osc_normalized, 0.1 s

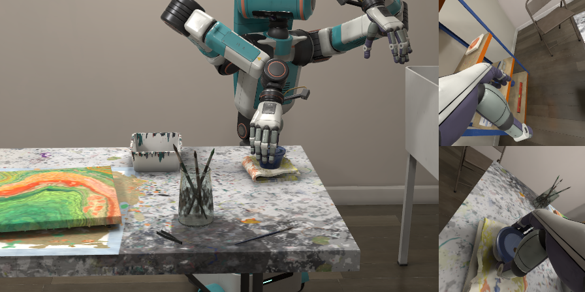R 582 -399 813, 3 -4 -100, 67 -74 5, 71, tips 16 7 122, 21 97 121, 4 89 123, -13 87 120, -28 87 105. L 637 -67 1047, 0 0 -100, -100 0 0, 93, tips 15 10 122, 21 -103 119, 4 -105 123, -13 -106 119, -28 -102 98. Camera 2002 -1551 1355, -79 55 -27, 57 82 0

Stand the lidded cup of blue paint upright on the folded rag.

[0.000, 0.000, 0.000, 0.000, 0.000, 0.000, -0.80, 0.000, -0.046, 0.000, 0.000, 0.020, -0.007, 0.000, 0.040, 0.000, 0.000, 0.036, 0.000, 0.000, 0.028, -0.013, 0.000, 0.000, 0.000, 0.000, 0.000, 0.000, -1.00, 0.000, 0.000, 0.000, 0.000, 0.000, 0.000, 0.000, 0.000, 0.000, 0.000, 0.000, 0.000, 0.000, 0.000, 0.000]
